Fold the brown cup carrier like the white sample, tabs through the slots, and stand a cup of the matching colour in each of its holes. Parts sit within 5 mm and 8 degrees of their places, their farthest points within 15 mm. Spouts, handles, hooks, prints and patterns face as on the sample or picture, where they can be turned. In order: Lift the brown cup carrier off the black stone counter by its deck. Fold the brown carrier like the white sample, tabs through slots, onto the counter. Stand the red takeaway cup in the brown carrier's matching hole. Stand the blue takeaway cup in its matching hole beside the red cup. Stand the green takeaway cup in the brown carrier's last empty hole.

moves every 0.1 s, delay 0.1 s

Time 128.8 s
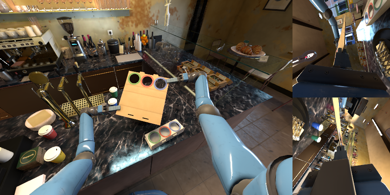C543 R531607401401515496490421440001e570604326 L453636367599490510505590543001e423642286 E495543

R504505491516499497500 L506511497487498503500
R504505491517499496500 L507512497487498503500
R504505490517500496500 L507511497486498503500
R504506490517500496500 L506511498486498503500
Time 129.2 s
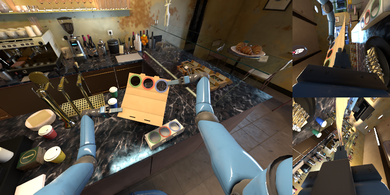C543 R533609398402520500487437424001e570610323 L456640366599496513500596527001e424644283 E495543

R504506490517500496500 L507511498486498503500
R504506489517499496500 L507510499486498503500
R504506489518499496500 L507509499486498503500
R504508489518500496500 L507509499486498503500
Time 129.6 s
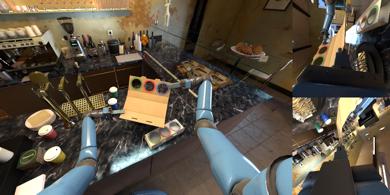C543 R535612393404526508483463409001e570621316 L459646365599505516495600504001e427646280 E495543

R504508489517500496500 L507510499486498503500
R503507489517500496500 L506509499486498503500
R503508489517500496500 L506508499486498503500
R504508488518500496500 L507507500486498503500
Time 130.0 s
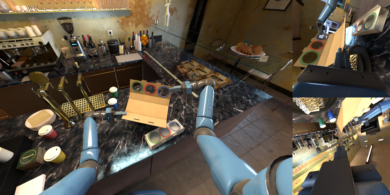C543 R537616388405528515481489402001e569629309 L462650365598513517490598483001e428647278 E495543

R504509488518500496500 L507507500486498503500
R504509488517500497500 L507506500486498503500
R504509488517499497500 L507506500486498503500
R503510488518500496500 L507506500486498503500
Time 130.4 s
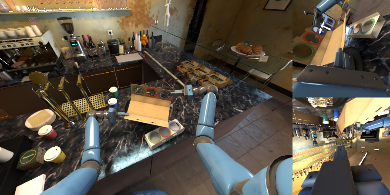C543 R538619384407528522480513403001e569635303 L465652365597520516487593465001e429647278 E495543

R503511488518500496500 L507505499486498502500
R504510488517500496500 L507504499486498502500
R504510488517500496500 L507504500486498503500
R503511488517500497500 L507504500486498503500
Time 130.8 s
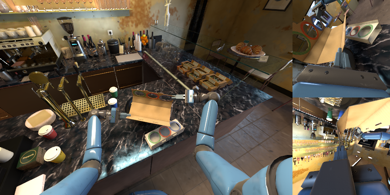C543 R540624378409525531481543411001e567643292 L469655365595527513485581443001e431647280 E495543

R503512488517499497500 L507503500486498503500
R503512488518499497500 L507502499486498502500
R503512488518500497500 L507502499486498502500
R503512488517500497500 L507502499486498502500
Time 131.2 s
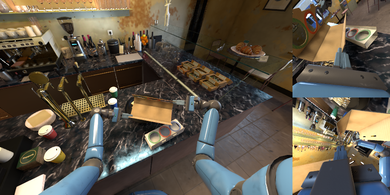C543 R542630373410520538484566426001e565649283 L472657364594534509483566427001e432646281 E495543

R504512489517499497500 L507502498486498502500
R504512489517499497500 L506502498486498502500
R504513489517500497500 L506501498487498502500
R503514490516500497500 L506499498487498502500
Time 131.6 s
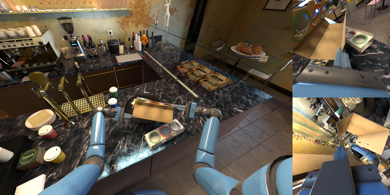C543 R543635368411515542486581443001e563651276 L474657364592538505484551416001e433646282 E495543

R503514491515499497500 L505498497488498502500
R503514492514499498500 L505496496489498501500
R503515494513500498500 L505494496490499501500
R502516495511500498500 L504493497491499501500
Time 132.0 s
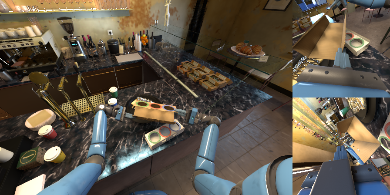C543 R545642365411507546489593465001e560654269 L477656362591541499484533407001e434645284 E495543

R502516495510499498500 L504493497492499501500
R501514495509499498500 L504492497493499500500
R501511496508499498500 L503493498494499500500
R501508497506499499500 L502495498495499500500
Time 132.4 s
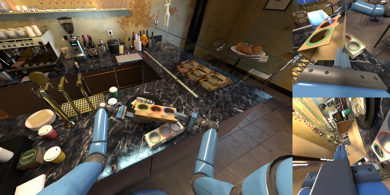C543 R545648363411503546491597477001e560655266 L478653361591542496485524404001e435644285 E495543

R501505497503500499500 L501497499
R500502498501500499500
L500499500499500500500
R500500500
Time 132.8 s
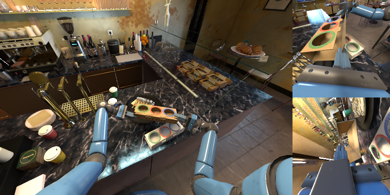C543 R546650362411501546492598481001e559655265 L479652361590542495486520403001e435644286 E495543

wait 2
R500500500501500499500
R500500499
R501501499502500499500 L500500499498500500500
R501502499503500499500 L501500498
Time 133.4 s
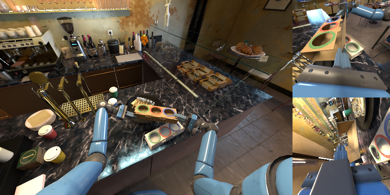C543 R546650362411501546492598483001e559655265 L479652361591542495486519403001e435644286 E495543

R501502499 L501500498498500500500
R501501499502500499500 L501500498498500500500
R501500499 L501500499498500500500
R501500499502500500500
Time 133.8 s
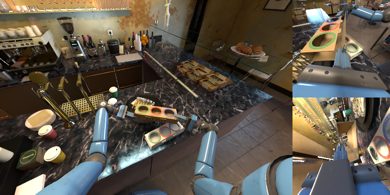C543 R546651362411501546493599485001e559655265 L480653360591542494486516402001e435644286 E495543

hold
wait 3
R500500499 L500500499499500500500
R500500499501500500500 L500500499498500500500
R500500498502500500500 L500501499498500501500
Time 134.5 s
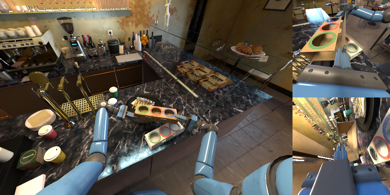C543 R546651361411500546493599486001e559655265 L480653360590542494486516402001e435644286 E495543

R501500498503500500500 L500501499497499501500
R501500497505500500500 L501502499496499501500
R501500497507500500500 L501502499495500501500
R501501496507500499500 L501502500495500500500
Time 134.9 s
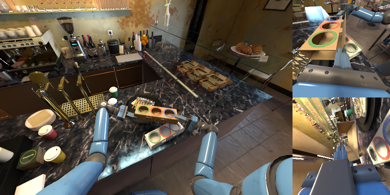C543 R546651361411497546493599492001e559656264 L480654360590543493487511402001e436644286 E495543

R501501496507500499500 L501503500495499500500
R501500496508500499500 L501503499495499501500
R501500495507499500500 L501502499495499501500
R501500496505499500500 L501502500496499501500
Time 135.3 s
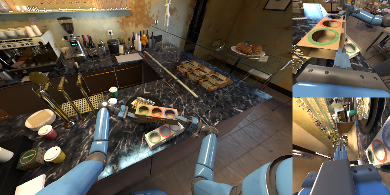C543 R547652359412494547494600502001e558656262 L481655359590543490487504401001e436643287 E495543

R500500497
hold
R499499499500497500500 L500500500
R499499499499497500500 L500500500500499500500
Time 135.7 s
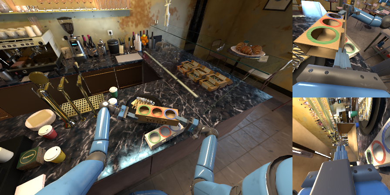C543 R547652359412493548494600505001e558656262 L481655359590543489487502401001e436643287 E495543

R499500499498498500500
L500500500501499500500
hold
R500499499500498500500
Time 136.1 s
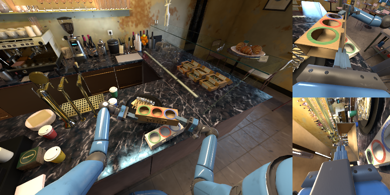C543 R547652359412494547494600502001e558656262 L481655359590543490487503401001e436643287 E495543

hold
hold
hold
R499499500499499501500 L500499500500500500500
R499499501497499501500 L499499499501500500500
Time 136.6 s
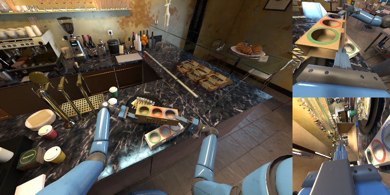C543 R547652359412494547494600501001e558656262 L481655359590543490487503401001e436643287 E495543

R500499501497499501500 L499499499502500500500
R500499502497499501500 L500500499502500500500
R500499502496499500500 L500499499502500499500
R500499501497499500500
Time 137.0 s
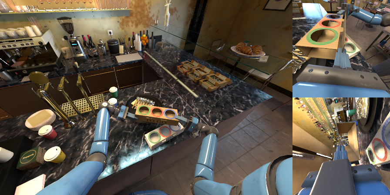C543 R547652360411496546493600495001e559656264 L481655359590543491487507401001e436644286 E495543

L499500499501499500500
hold
L500499500
L500499500
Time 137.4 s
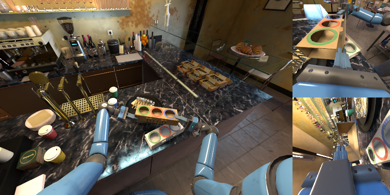C543 R547652360411497546493600493001e559656264 L481655359590543492487508401001e436644285 E495543

R500500500500500500500
hold
L500500500499500500500
R500499499501500500500
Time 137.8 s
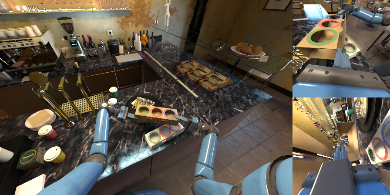C543 R547652360411497546493600493001e559656264 L481655359590543492487508401001e436644285 E495543

R500500498502500500500 L500500500499501500500
R501500498502500500500 L501500500498501500500
R501500498503500500500 L501500500498500500500
R500499498504499500500 L501500501498500500500
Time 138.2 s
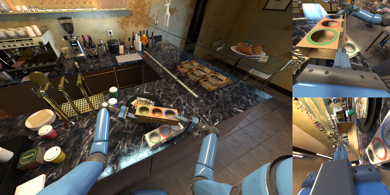C543 R547652359412496546493600495001e559656263 L481655359590543490486506401001e436644286 E495543

R500499498504499500500 L500500501497500500500
R500499498505500500500 L500500501497500500500
R500499497505499500500 L500500501497500500500
R500499498504499500500 L500500501
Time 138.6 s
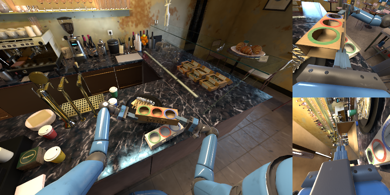C543 R547652359412494546494600502001e559656263 L481655359590543489487502401001e436643287 E495543

hold
R500499499
R500499499499499501500
R500500500498499501500 L500499499
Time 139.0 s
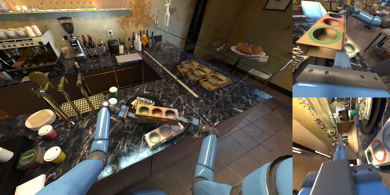C543 R547652358412493546494600503001e558656263 L481656360590543489487502401001e436643287 E495543

L500499499501500499500
R500499500499499500500
hold
hold
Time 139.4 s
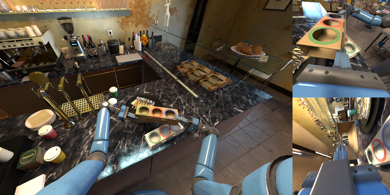C543 R547652359412494546494600500001e559656263 L481655359590543490487503401001e436643287 E495543

hold
R500500499501499501500
R500500499502499501500 L500500500499500500500
R500499498503499500500
R500499498503499500500 L500500500498500500500
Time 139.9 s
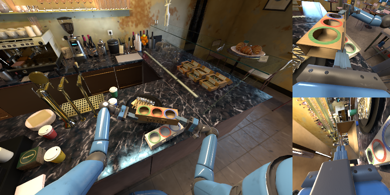C543 R547652359412493546494600503001e559656263 L481656359590543489487503401001e436643287 E495543

R500499498503499500500 L500500501
hold
R500499499502499500500
R500499499501499500500
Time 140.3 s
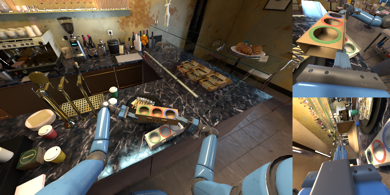C543 R547652358412492546494600505001e558656262 L481656360590543489487502401001e436643288 E495543

R500500500499499500500
L500499499
R500500500499499501500 L500499499500500499500
R500500500498499501500 L500499499501500499500
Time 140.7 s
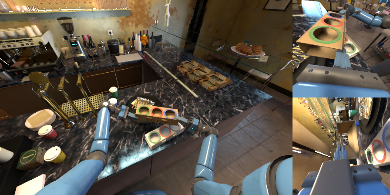C543 R547652358411493546494600504001e559656263 L481656360590543489487501401001e436643288 E495543

hold
hold
hold
R500500499499500499517
hold
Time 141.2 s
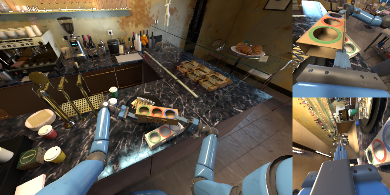C543 R547652358411493546493600503001e559656263 L481656360590543489487502401001e436643287 E495543

R500500500500500500500
hold
hold
hold
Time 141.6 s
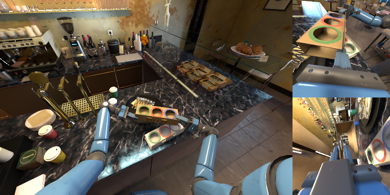C543 R547652358411493546494600502018e559656263 L481655360590543489487502401001e436643287 E495543

hold
hold
R501500499 L498500501
R503500498 L495499502
R505500497 L491499504
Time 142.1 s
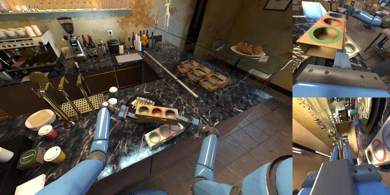C543 R548652358411493546494600502018e559656263 L480655360590542489487502401001e436643288 E495543

R507500496 L488499505
R507500495499501499500 L482498504500498500500
R506501494498501497500 L476497502500496500500
R502502493496502495500 L470496494500493499500
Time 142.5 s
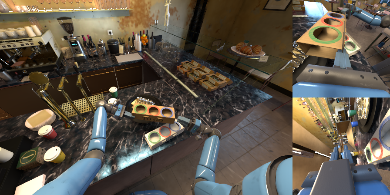C543 R551652356412495547495600501018e559656262 L473655362590542491489502401001e433642289 E495543

R498502493494503493540 L465496486500490499500
R494502493493504490540 L461497478500488499500
R491502493492505487540 L459498472499486498500
R489502492491505487540 L459500469499485498500
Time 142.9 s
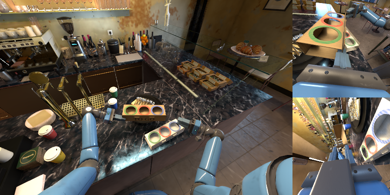C543 R549654353416515552511599490039e555657256 L455654353591541509509502400001e428649275 E495543

R490503492490505487540 L460502468499485499500
R490504493490506487540 L461505468499486499500
R490503493491506487500 L462508468500486498500
R491503493491505487500 L463513468500486498500
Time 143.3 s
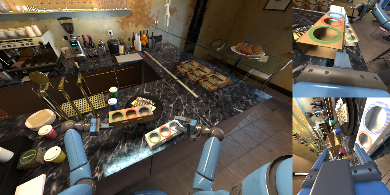C543 R544655350426539555529592474094e551658251 L437656339587539530532500405001e428655257 E495543

R491503492490505487500 L464517468499485499500
R491502492490505487500 L465523470499485499500
R492502492491505487500 L468529473500486499500
R493502493492505489500 L473536478500486499500
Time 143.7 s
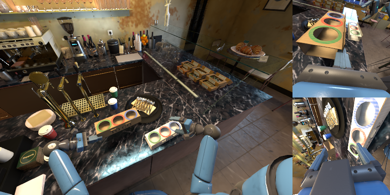C543 R541656347438558553542581459094e550658250 L423664327580538546550499414001e432657247 E495543

R494501494493504491500 L477541482499485499500
R496501496495503493500 L483542487499486499500
R498501498497502496500 L489540492500489499500
R499500499 L494535496499492499500
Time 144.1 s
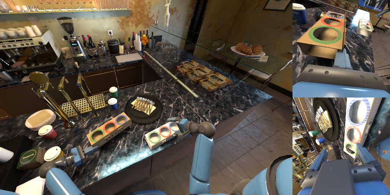C543 R538657345450571550549571449094e550658250 L414683319568536564569497428001e440658238 E495543

L497527499499495500500
L498519500
L499512500500499500500
L500507500
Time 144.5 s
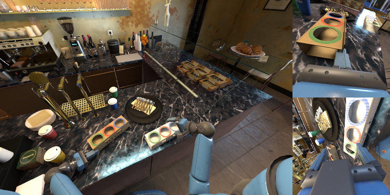C543 R538657344450571550549571449094e550658250 L412693319565536567572497431001e441658238 E495543

L500505499
L500502500
hold
hold
L500500500500500500518
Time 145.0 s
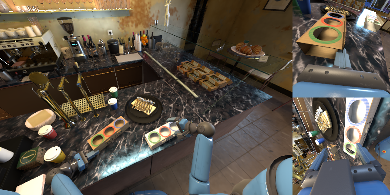C543 R538657344450571550549571449094e550658250 L413694319565537567572497431001e441658238 E495543

hold
hold
hold
hold
hold
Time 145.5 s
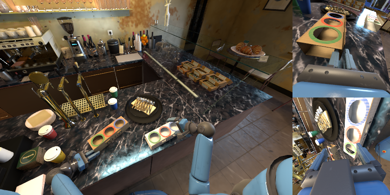C543 R538657344450571550549571449094e550658250 L413694319565537567573497431019e441658238 E495543

L500499499
L498498497
L495497495
L490493491
L486489487
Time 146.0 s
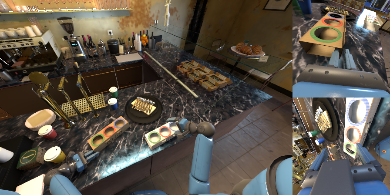C543 R538657344450571550549571449094e550658250 L410692317565537567573497431019e440658238 E495543

L484482487498498501500
L483474490497496502500
L480467496496495502500
L476462503495493502500
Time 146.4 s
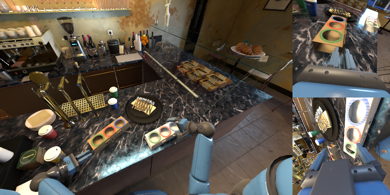C543 R538657344450571550549571449094e550658250 L402681313560541569576496436019e439658238 E495543

L470462509494492503500
L464466513494492503500
L459472516493491503500
L456478518493491503500
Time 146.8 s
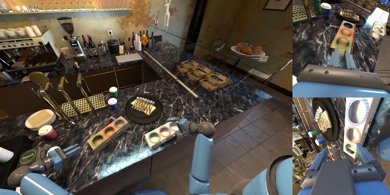C543 R538657344450571550549571449094e549658250 L389668317551549571583494445019e431657242 E495543

L453483520494491504500
L451487521494491504540
L451490521494491503540
L451494522493491503540
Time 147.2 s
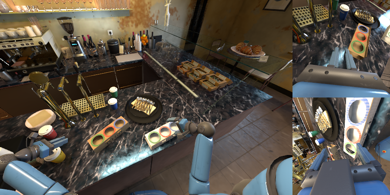C543 R538657344450571550549571449094e550658250 L368660326538559571590493457019e415653250 E495543

L450497522493491504540
L449499522494491504540
L449501523494491504540
L450502523493491504540
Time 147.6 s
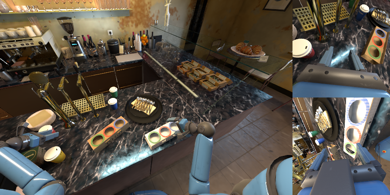C543 R538657344450571550549571449094e550658250 L342659337524568569596494472061e396642261 E495543

L450503522493491505533
L451505522493491505500
L455506520494492504500
L461506517495493503500
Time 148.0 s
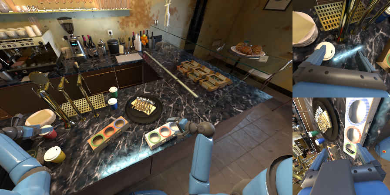C543 R538657344450571550549571449094e550658250 L321661347511576564599498485094e383628271 E495543

L471505513496494503500
L481504508497496502500
L491502503
L497500501500499501500
